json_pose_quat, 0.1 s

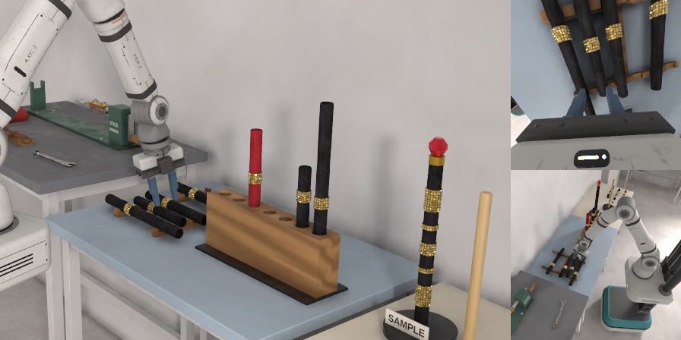R 538 -97 83, 17 -6 -98, 88 -45 18, 37. Camera -929 -1235 720, 82 50 -29, 53 -85 3
{"arm": {"position": [0.538, -0.097, 0.083], "rotation": [0.072, 0.849, 0.521, 0.056], "gripper": 0.037}}

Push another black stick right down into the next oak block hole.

{"arm": {"position": [0.563, -0.073, 0.082], "rotation": [0.026, 0.823, 0.566, 0.021]}}
